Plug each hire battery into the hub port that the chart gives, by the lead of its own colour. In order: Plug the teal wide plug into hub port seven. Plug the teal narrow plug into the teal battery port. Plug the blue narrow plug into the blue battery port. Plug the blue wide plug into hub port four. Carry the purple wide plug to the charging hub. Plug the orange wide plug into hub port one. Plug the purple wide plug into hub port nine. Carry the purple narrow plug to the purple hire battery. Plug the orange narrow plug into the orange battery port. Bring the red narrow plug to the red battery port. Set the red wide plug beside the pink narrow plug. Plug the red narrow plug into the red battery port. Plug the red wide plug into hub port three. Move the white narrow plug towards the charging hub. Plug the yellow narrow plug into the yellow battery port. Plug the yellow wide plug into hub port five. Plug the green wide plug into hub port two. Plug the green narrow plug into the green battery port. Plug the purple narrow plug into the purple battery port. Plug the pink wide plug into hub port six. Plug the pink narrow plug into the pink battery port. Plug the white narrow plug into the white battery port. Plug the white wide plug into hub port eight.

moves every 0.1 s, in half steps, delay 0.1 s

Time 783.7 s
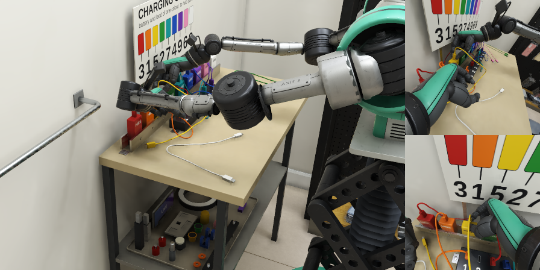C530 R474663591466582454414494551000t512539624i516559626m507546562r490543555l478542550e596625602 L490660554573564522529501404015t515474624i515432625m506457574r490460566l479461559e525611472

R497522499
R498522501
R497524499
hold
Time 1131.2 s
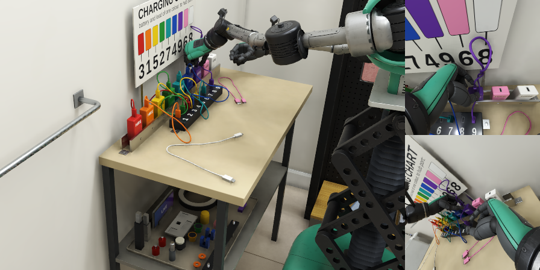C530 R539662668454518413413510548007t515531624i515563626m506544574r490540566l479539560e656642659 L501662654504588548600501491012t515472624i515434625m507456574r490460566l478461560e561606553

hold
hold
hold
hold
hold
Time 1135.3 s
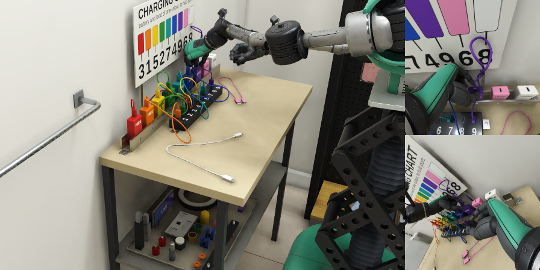C530 R539662668454518413413510548007t515531624i515563626m506544574r490540566l479539560e656642659 L501662654504588548600501491012t515472624i515434625m507456574r490460566l479461560e561606553

hold
hold
hold
Ll501500500
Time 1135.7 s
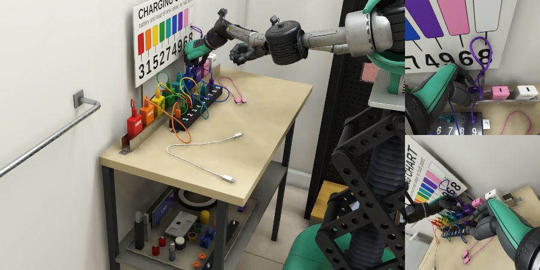C530 R539662668454518413413510548007t515531624i515563626m506544574r490540566l479539560e656642659 L501662654504588548600501491012t515472624i515434625m507456574r490460567l480460560e561606553

hold
hold
hold
Ll501500500
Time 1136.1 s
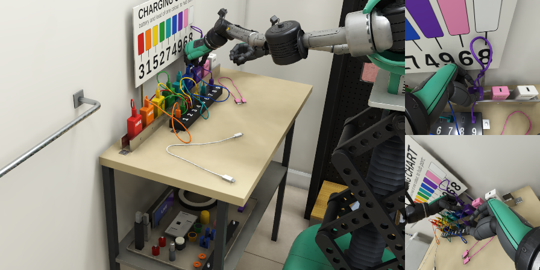C530 R539662668454518413413510548007t515531624i515563626m506544574r490540566l479539560e656642659 L501662655504588548600501491012t515472624i515434625m507456574r490460567l480460560e561606553

hold
hold
hold
hold
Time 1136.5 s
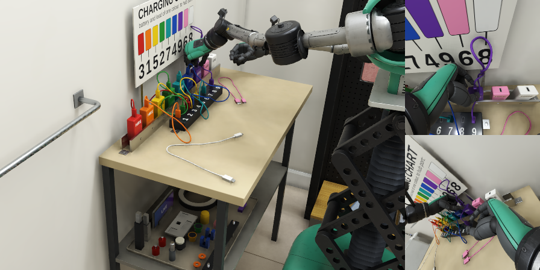C530 R539662668454518413413510548007t515531624i515563626m506544574r490540566l479539560e656642659 L501662655504588548600501491012t515472624i515434625m507456574r490460567l480460560e561606553

hold
Ll501500499
hold
hold
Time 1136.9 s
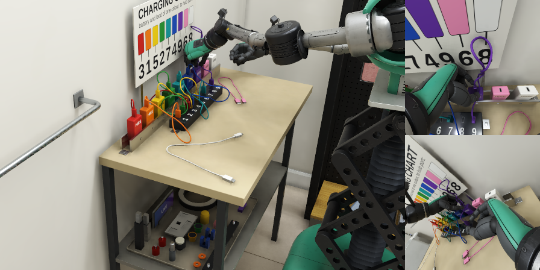C530 R539662668454518413413510548007t515531624i515563626m506544574r490540566l479539560e656642659 L501662655504588548600501491012t515472624i515434625m507456574r490460566l480460560e561606553

hold
hold
Ll502500500
hold
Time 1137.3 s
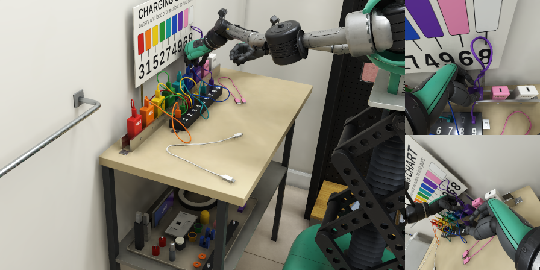C530 R539662668454518413413510548007t515531624i515563626m506544574r490540566l479539560e656642659 L501662655504588548600501491012t515472624i515434625m507456574r490460566l480460559e561606553

hold
Ll501499501
hold
hold
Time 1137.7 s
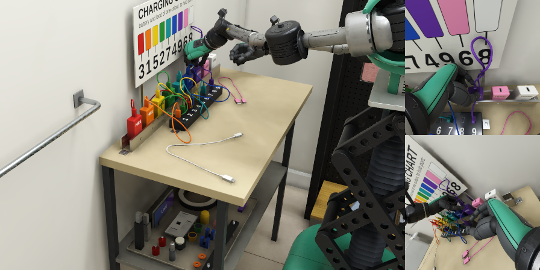C530 R539662668454518413413510548007t515531624i515563626m506544574r490540566l479539560e656642659 L501662655504588548600501491012t515472624i515434625m507456574r490460566l481460559e561606553

hold
hold
hold
hold
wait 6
